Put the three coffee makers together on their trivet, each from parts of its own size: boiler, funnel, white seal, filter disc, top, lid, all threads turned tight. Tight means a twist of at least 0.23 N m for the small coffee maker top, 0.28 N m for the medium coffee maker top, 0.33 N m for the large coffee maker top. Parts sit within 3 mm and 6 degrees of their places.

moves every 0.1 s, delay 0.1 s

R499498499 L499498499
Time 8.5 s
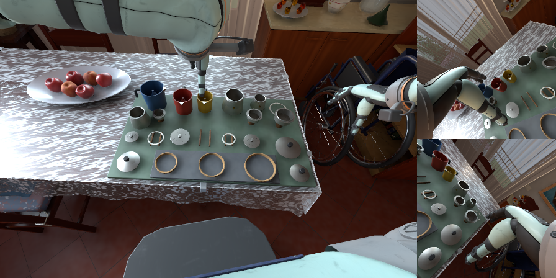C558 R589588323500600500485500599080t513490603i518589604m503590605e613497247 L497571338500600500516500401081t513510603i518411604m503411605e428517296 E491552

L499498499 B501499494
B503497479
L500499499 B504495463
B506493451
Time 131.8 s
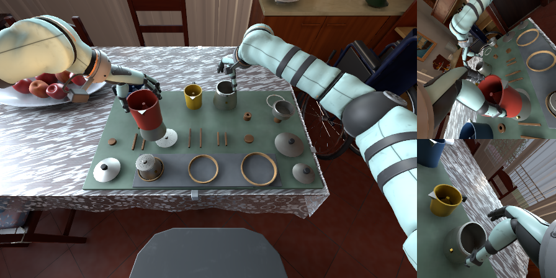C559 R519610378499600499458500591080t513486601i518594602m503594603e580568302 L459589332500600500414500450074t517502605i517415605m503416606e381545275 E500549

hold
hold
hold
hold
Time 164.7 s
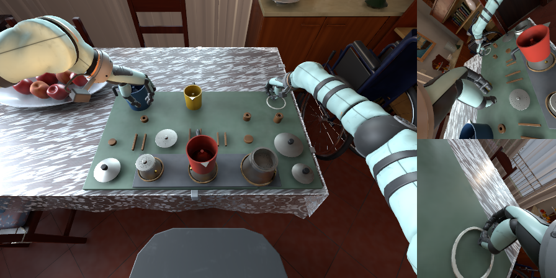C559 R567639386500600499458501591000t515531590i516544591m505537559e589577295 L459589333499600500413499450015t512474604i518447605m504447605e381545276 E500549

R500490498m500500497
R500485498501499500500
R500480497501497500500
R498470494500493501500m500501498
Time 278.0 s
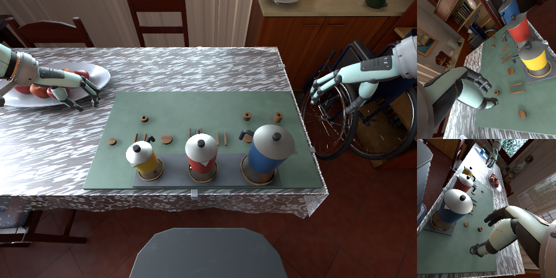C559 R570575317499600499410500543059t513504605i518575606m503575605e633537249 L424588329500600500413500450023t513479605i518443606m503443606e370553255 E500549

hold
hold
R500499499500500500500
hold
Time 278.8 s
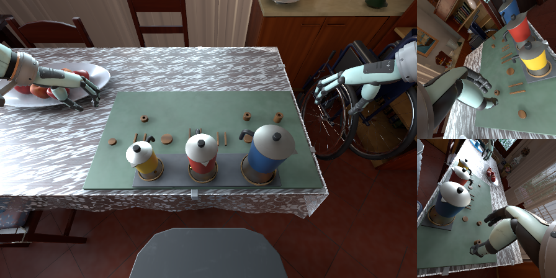C559 R574578319500600500413500550059t513503605i518575606m503575605e634536248 L424588329500600500413500450023t513479605i518443606m503443606e370553255 E500549

hold
hold
hold
hold
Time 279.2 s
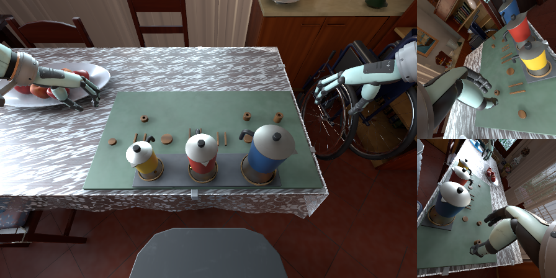C559 R574578319500600500413500550059t513503605i518575606m503575605e634536248 L424588329500600500413500450023t513479605i518443606m503443606e370553255 E500549

done
